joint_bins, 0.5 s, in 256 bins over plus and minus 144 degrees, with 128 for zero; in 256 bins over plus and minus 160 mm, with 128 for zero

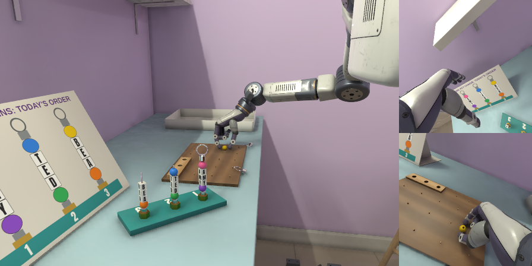R joints -17 45 19 83 81 -55 -24, 420 -503 26, 0 34 -94, 100 0 0, 12, tips 15 28 124, 15 66 125, 6 43 74, -10 40 66, -22 39 60. L joints 102 10 -71 76 62 -97 61, 625 -19 495, 0 0 -100, -100 0 0, 96, tips 15 12 123, 21 -106 124, 4 -106 125, -13 -107 122, -28 -104 102. Torso joints 790. Camera 281 565 364, 21 -94 -26, -98 -21 -2

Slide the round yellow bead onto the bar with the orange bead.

128 128 128 128 128 128 128 8 127 131 128 128 122 128 128 128 128 128 128 128 128 128 128 128 128 128 128 128 128 128 255 128 128 128 128 128 128 128 128 128 128 128 128 128 128 128 128
